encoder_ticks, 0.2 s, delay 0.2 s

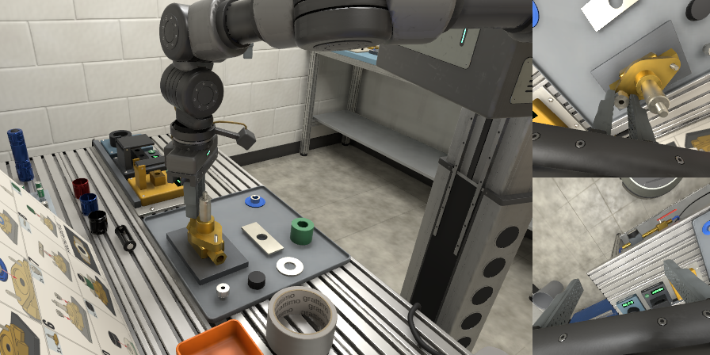R joints -38 139 37 130 -56 20 167, 412 -330 1129, 0 0 -100, 0 100 0, 110. L joints 90 2 -110 67 -71 8 129, 582 58 939, 0 0 -100, 47 88 0, 19. Torso joints 817. Base. Camera 656 652 1325, -28 -83 -48, -96 29 6
1617,3628,2464,3529,1408,2272,3947,110,3074,2066,796,2814,1236,2137,3513,19,817,0,0,2048

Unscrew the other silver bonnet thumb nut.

1616,3627,2464,3529,1408,2271,3947,110,3086,2063,769,2822,1257,2155,3571,34,818,0,0,2048
